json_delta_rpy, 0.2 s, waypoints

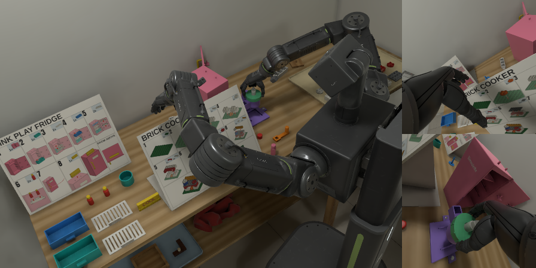R 511 -171 129, -3 -1 -100, 87 49 -3, 58, tips 11 5 105, 20 76 105, 5 76 105, -8 33 52, -17 33 47. L 508 261 340, 0 0 -100, -100 0 0, 81, tips 13 10 103, 18 -89 104, 3 -90 105, -11 -90 102, -24 -88 86. Base. Camera -266 830 1178, 53 -47 -70, -73 -67 -10

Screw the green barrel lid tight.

{"right": {"position": {"x": 0.4, "y": 0.8, "z": 0.3}, "rotation": {"roll": 0.8, "pitch": -1.2, "yaw": -46.3}, "grip": 0.54, "thumb": {"thumb_x": 0.7, "thumb_y": 0.8, "thumb_z": 0.0}, "index": {"index_x": 0.2, "index_y": -1.1, "index_z": 0.0}, "middle": {"middle_x": 0.2, "middle_y": -1.2, "middle_z": 0.0}, "ring": {"ring_x": 0.1, "ring_y": -0.1, "ring_z": -0.3}, "little": {"little_x": -0.3, "little_y": 0.0, "little_z": -0.3}}, "left": {"position": {"x": -0.4, "y": 0.5, "z": 0.3}, "rotation": {"roll": 0.0, "pitch": -0.1, "yaw": 0.0}}, "base": {"forward": -0.1, "left": -0.1, "turn_left": 0.0}}
